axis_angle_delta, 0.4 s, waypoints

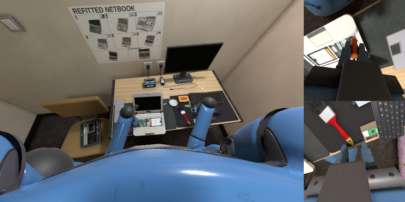R 358 -364 855, -1 1 -100, -18 -98 -1, 32. L 332 110 868, 0 0 -100, 58 81 0, 20. Base. Head -5 60. Camera 96 -5 1614, 49 -4 -87, -8 -100 0

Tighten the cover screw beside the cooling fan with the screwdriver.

right position: 0.0 0.0 0.0
left position: 0.1 -0.2 -0.3; rotation: -0.01 0.46 0.89 0.6; gripper: 0.0
base: 0.0 0.0 0.0
